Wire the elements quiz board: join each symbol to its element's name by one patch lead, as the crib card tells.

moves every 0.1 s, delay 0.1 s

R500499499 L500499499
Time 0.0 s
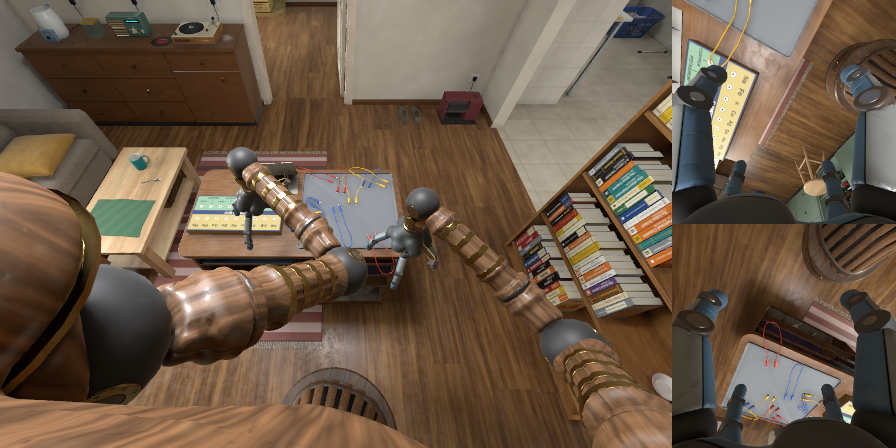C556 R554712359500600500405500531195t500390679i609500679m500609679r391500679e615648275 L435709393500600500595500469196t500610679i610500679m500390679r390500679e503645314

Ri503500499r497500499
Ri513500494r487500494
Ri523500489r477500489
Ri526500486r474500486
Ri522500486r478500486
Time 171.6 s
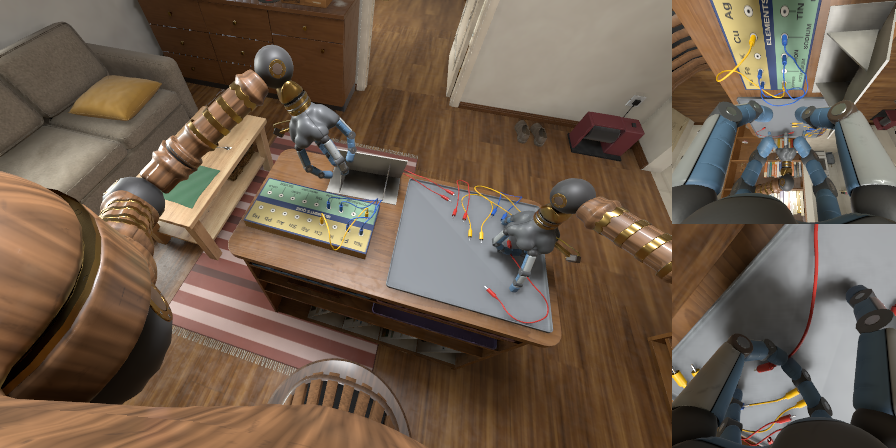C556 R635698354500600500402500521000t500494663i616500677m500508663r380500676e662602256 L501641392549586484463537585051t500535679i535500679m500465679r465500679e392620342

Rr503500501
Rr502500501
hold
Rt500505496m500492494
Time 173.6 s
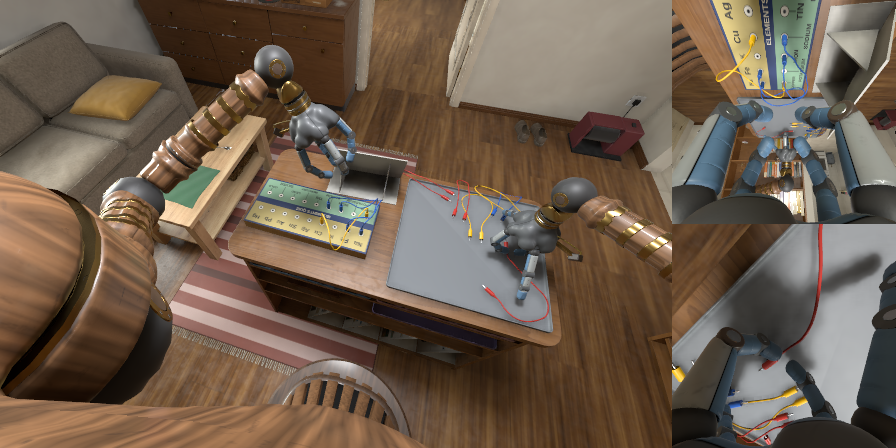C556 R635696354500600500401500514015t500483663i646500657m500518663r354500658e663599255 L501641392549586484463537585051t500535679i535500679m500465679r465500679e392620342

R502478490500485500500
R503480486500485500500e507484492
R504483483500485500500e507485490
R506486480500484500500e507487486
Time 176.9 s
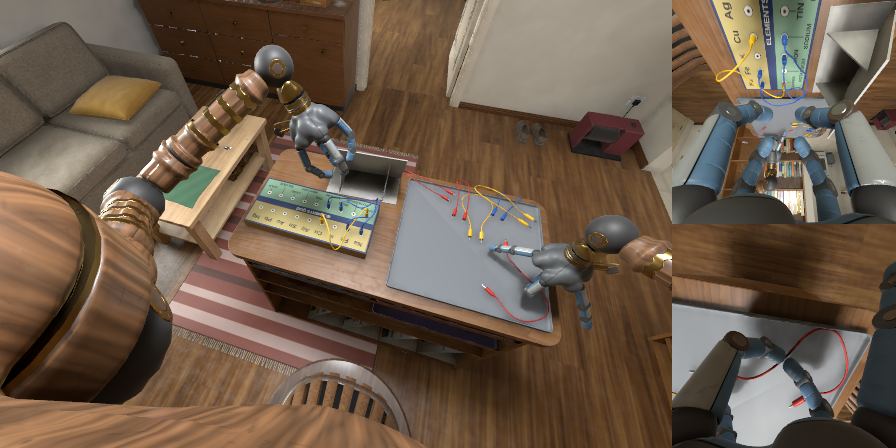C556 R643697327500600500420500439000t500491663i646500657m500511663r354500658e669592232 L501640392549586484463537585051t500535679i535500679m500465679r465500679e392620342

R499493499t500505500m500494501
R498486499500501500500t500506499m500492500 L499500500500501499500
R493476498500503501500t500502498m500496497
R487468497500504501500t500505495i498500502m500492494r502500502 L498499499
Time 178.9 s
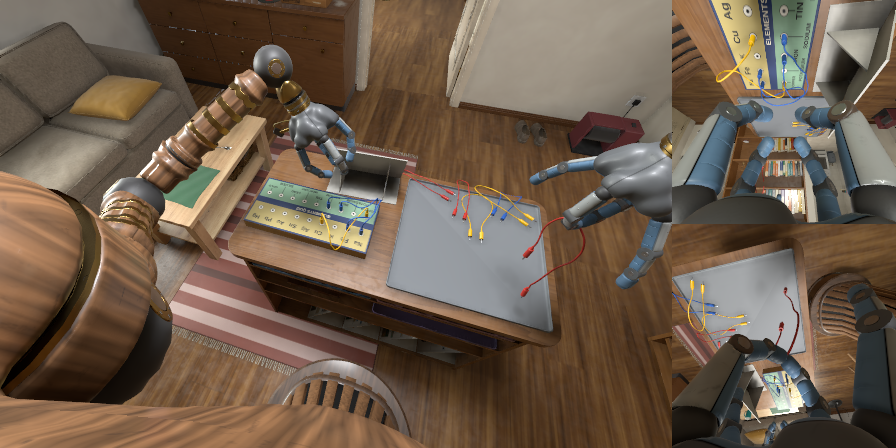C556 R613607325490600501404491474000t500493665i616500677m500508666r384500677e671546235 L501640392549585484464537586051t500535679i535500679m500465679r465500679e392620342

R482450511500506503500e492472519
R480452513499506502500e491474524
R476455518499506502500e488473530
R471459522500506503500e486475533
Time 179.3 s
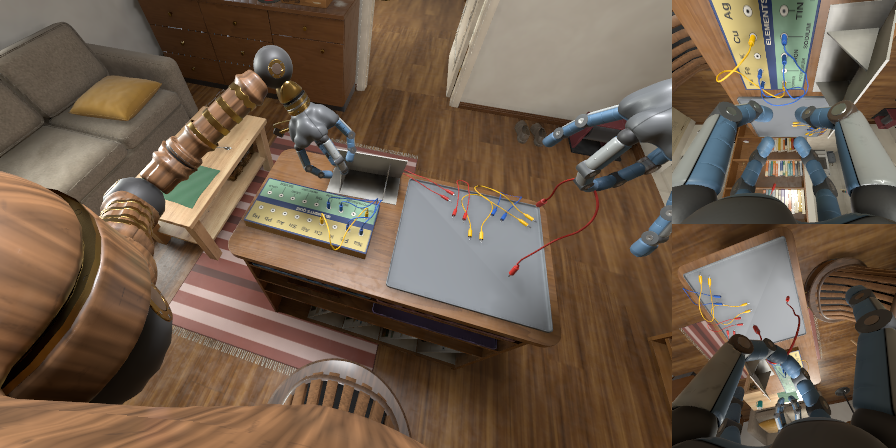C556 R605586331487599501402488483000t500493665i615500677m500508667r385500677e667533244 L501641392549585484464537586051t500535679i535500679m500465679r465500679e392620342

R467466525500506503500e484477536
R464472527500506502500e482479539
R462479530500506502500e480482541
R460485531500506502500e479489543
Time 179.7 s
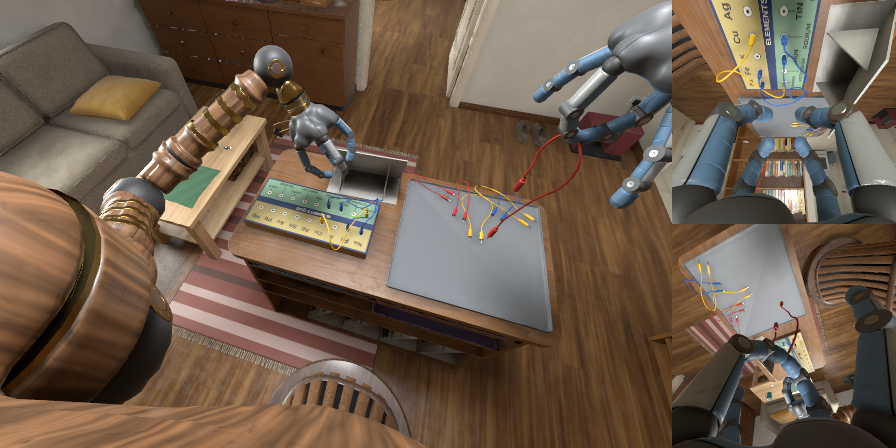C556 R590572343485599502401485493000t500493665i615500677m500508667r385500677e659523260 L501641392549585484464537586051t500535679i535500679m500465679r465500679e392620342

R459490531500506502500e481506549
R459493531501506502500e480510549
R459497531501506502500e477502543
R458500530501506502500e474497539
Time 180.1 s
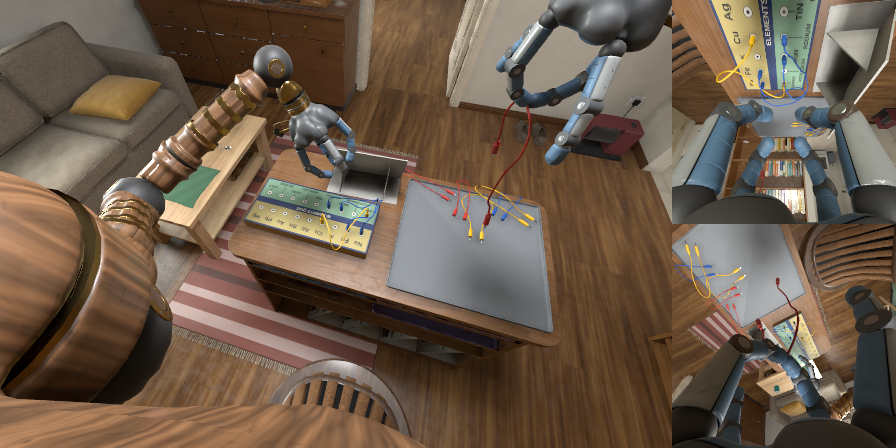C556 R572568357482598503402482502000t500493665i615500677m500508667r385500677e649523280 L501641392549585484464537586051t500535679i535500679m500465679r465500679e392620341

R457501529501506502500e473506541 L500499498
R457502529501507502500e473516543
R458504529501507503500e471513540
R458505529501506503500e469505534
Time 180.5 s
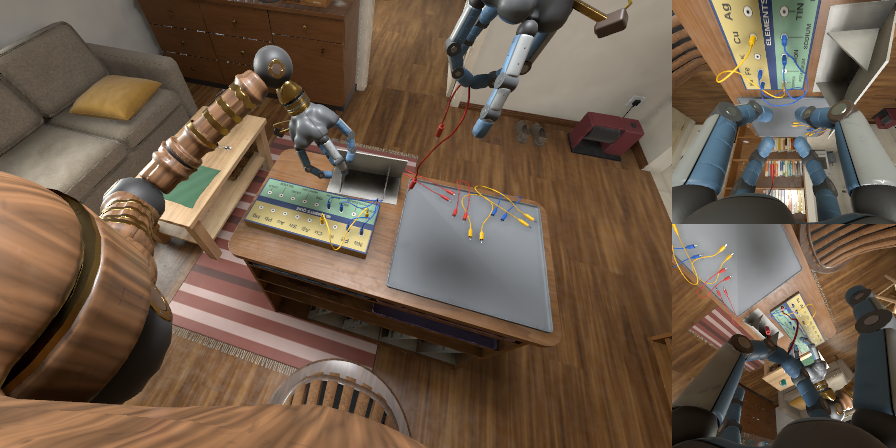C556 R552569371480598504403480512000t500493665i615500677m500508666r385500677e636526298 L501641392549585484464537586051t500535679i535500679m500465679r465500679e392620342

R459505526501506502500e468502530
R460504523501506502500e468502528
R462504521501505502500e469503525
R464504519502505501500e470503522
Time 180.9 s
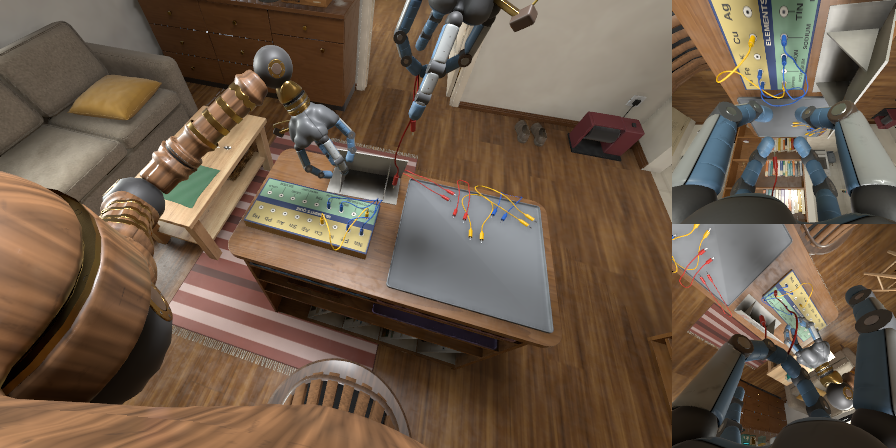C556 R534571383477597505405477521000t500493665i615500677m500508666r385500677e622526310 L501641392549585484464537586051t500535679i535500679m500465679r465500679e392620341

R468504516502505501500e474503518
R472503513501504502500e477503515
R478503509501503502500
R483502506501502501500
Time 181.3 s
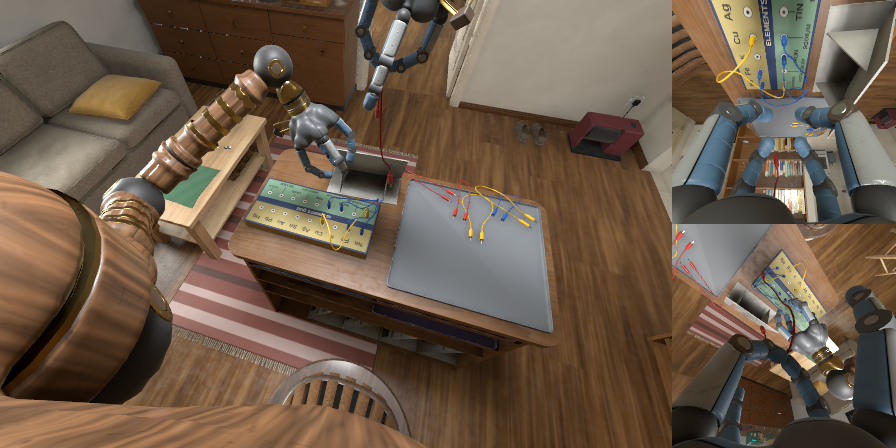C556 R520573390476597507407475527000t500493665i615500677m500508666r385500677e611526316 L501641392550585484464537586051t500535679i535500679m500465679r465500679e392620341

R488500503501502501500
R493500501
hold
hold
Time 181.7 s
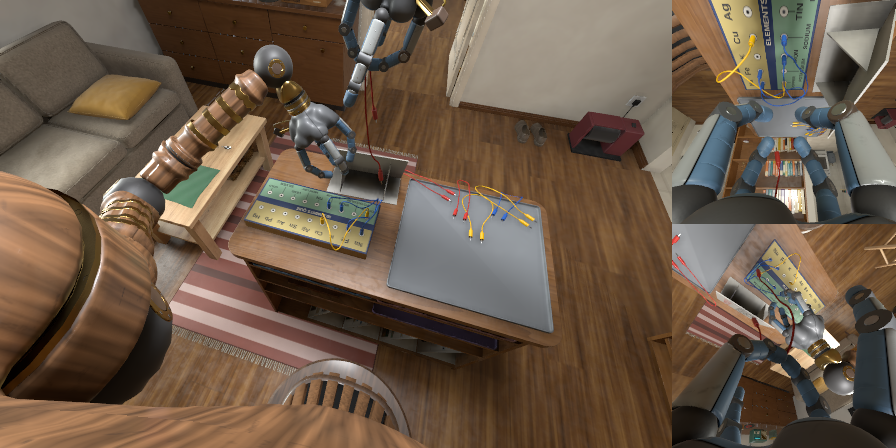C556 R514574392476597508408474529000t500493665i615500677m500508666r385500677e608527318 L501640392550585484464537586051t500535679i535500679m500465679r465500679e392620341

hold
hold
hold
R502499498 L502499499
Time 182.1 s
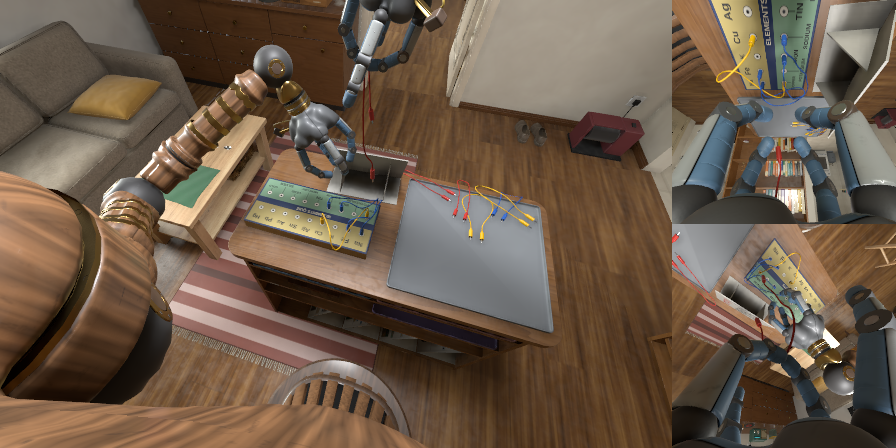C556 R514574392475597508408474529000t500493665i615500677m500508666r385500677e608527318 L501640392550585484464537586051t500535679i535500679m500465679r465500679e392620341

R502499497
hold
hold
hold
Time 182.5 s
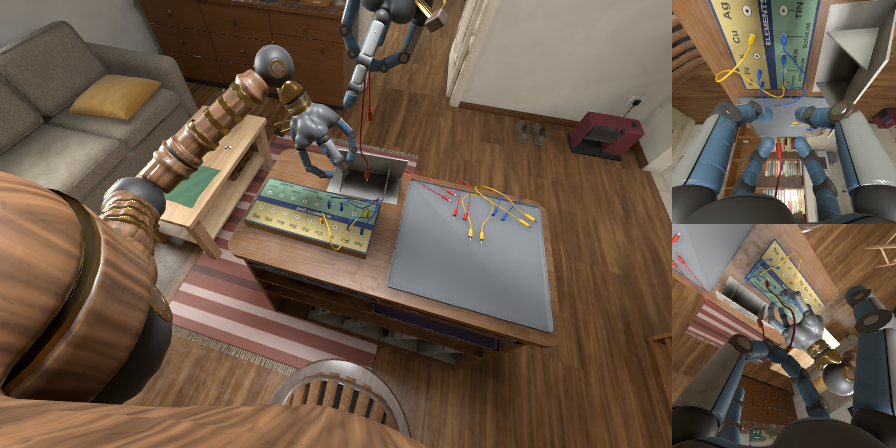C556 R515574392475597508408474529000t500493665i615500677m500508666r385500677e609527318 L501640392550585484464537586051t500535679i535500679m500465679r465500679e392620342

hold
hold
hold
hold
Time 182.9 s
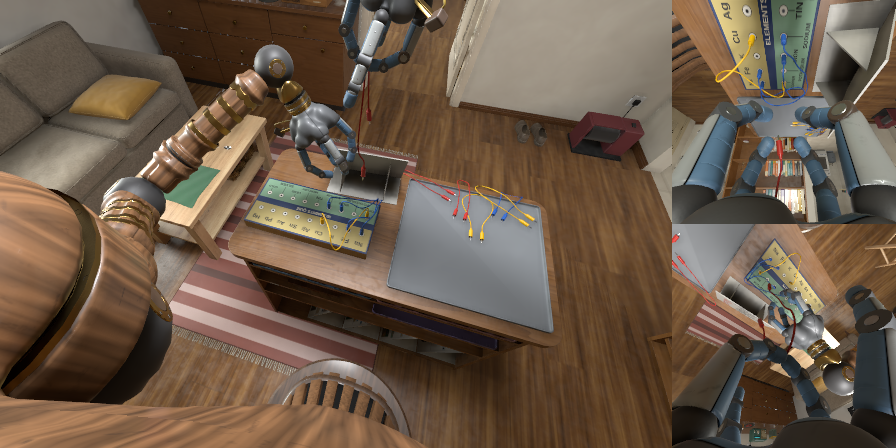C556 R515574392476597508408474529000t500493665i615500677m500508666r385500677e609527318 L501640392550585484464537586051t500535679i535500679m500465679r465500679e392620342

hold
hold
hold
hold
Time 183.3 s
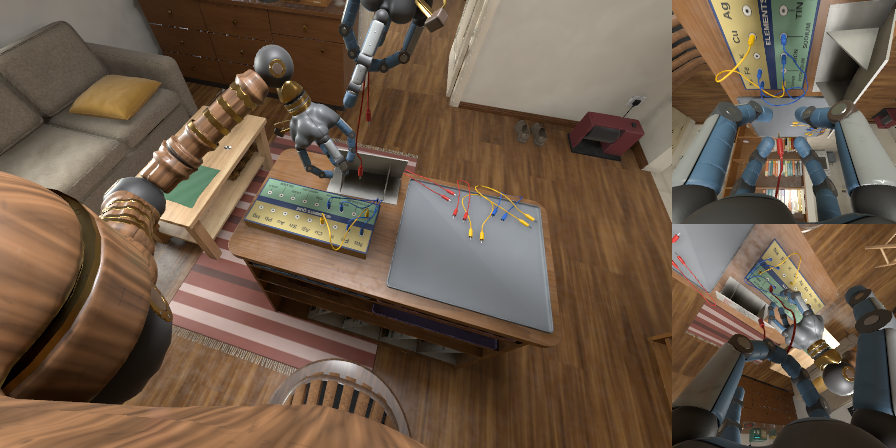C556 R515574392475597508408474529000t500493665i615500677m500508666r385500677e609527318 L501640392550585484464537586051t500535679i535500679m500465679r465500679e392620342

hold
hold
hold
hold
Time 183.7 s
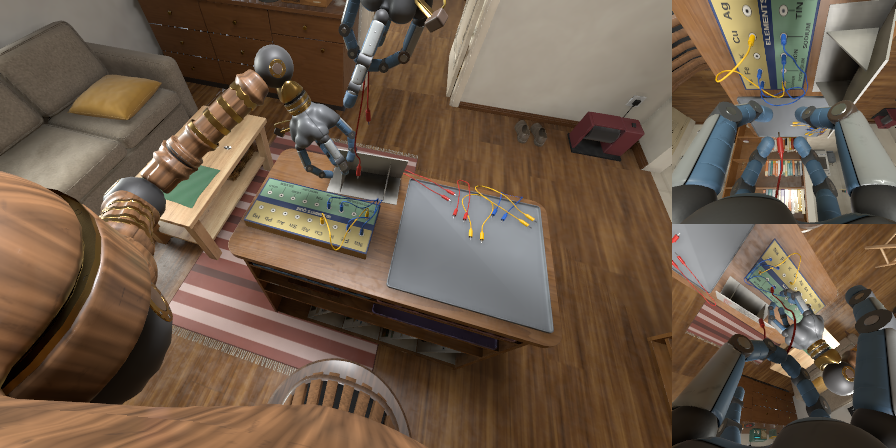C556 R515574392475597508408474529000t500493665i615500677m500508666r385500677e609527318 L501640392550585484464537586051t500535679i535500679m500465679r465500679e392620342

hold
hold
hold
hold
